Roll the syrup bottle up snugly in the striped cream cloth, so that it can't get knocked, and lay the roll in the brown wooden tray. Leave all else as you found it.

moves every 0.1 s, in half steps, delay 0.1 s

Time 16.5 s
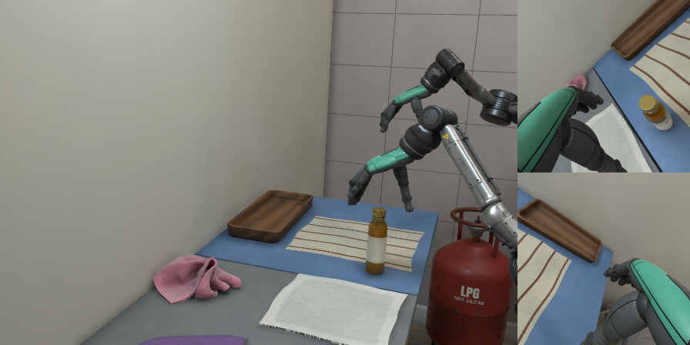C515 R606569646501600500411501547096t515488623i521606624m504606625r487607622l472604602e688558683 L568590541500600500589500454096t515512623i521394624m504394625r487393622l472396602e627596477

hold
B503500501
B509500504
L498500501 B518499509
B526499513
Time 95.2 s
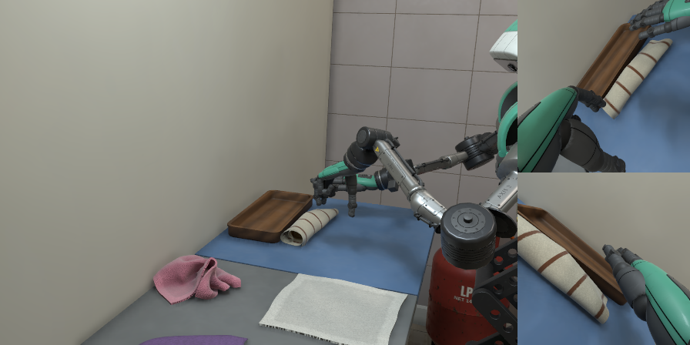C515 R564628652453587514416451524030t555604575i526643597m504653602r482645598l460623585e675595688 L549607586497600503568504427087t515503625i523401626m506402625r490460566l479461559e598589491

R577476576497496490500e587424551 L488512606504470504500
R573476571498496492500e584420539 L488512606504470504500
R559484556e566432525 L488518602504472504500
R539488539498498496500 L487524596504474504500
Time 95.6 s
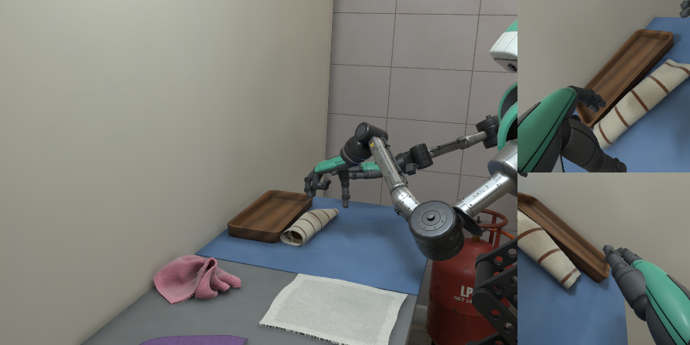C515 R580623667458590511413456522030t555604575i526643597m504653602r482645598l460623585e693580699 L547610609494600504582507443088t515505625i523402625m506402625r490460566l478461560e591595514

R519494520 L483542578504480503500
L480556554501488502500
L481556529501494502500
L486546512
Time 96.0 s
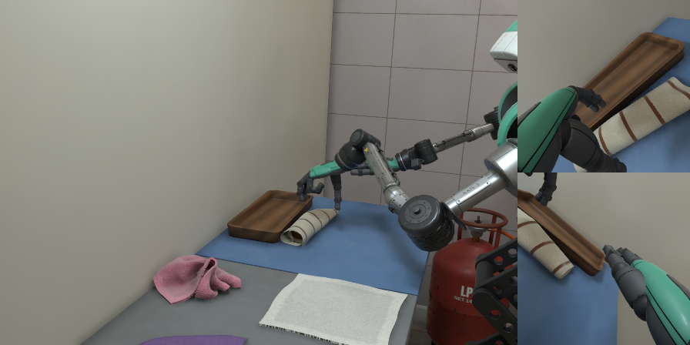C515 R584622670459591510412458522030t555604575i526643597m504653602r482645598l460623585e699573701 L543619623491600504588510454088t515505625i523402625m506402625r490460566l478461560e591598531

L492528502
hold
hold
hold
L504514496
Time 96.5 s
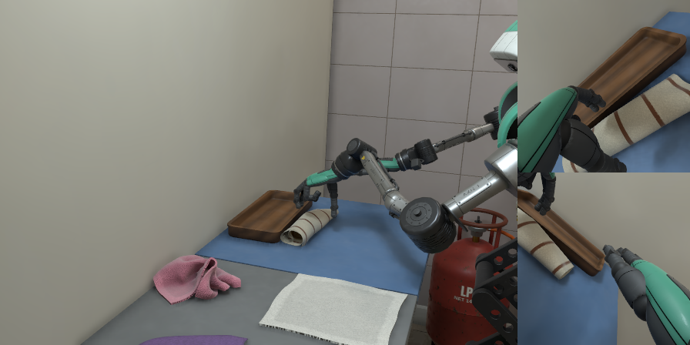C515 R584622670459591510412458522030t555604575i526643597m504653602r482645598l460623585e699573701 L542624624491599504588510454088t515505625i523402625m506402625r490460566l478461560e592599532

L508530494502500499500
L508540494
L505542497
L502538499
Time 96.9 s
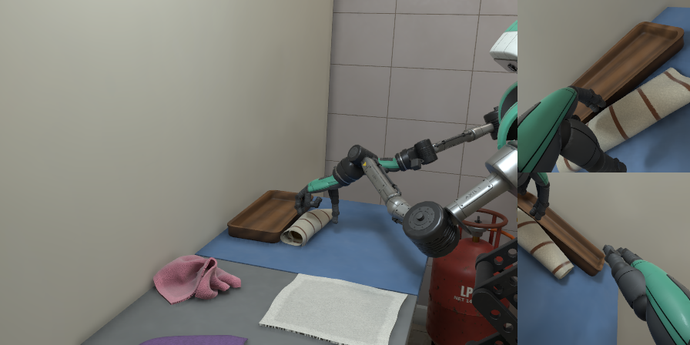C515 R584622670459591510412458522030t555604575i526643597m504653602r482645598l460623585e699573701 L543629623491599505588510454088t515505625i523402625m506402625r490460566l478461560e594602530

L500534500
L500520500
hold
hold
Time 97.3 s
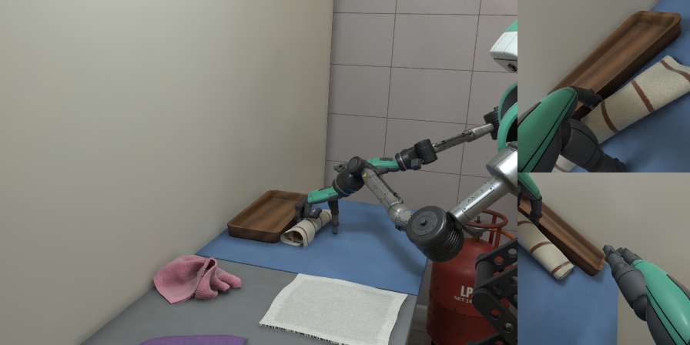C515 R584622670459591510412458522030t555604575i526643597m504653602r482645598l460623585e699573701 L543636623491599505588510454088t515505625i523402625m506401625r490460566l478461560e596603529

hold
hold
hold
Lt500498500i500504501m500502500
Lt500492500i500510501m500508500
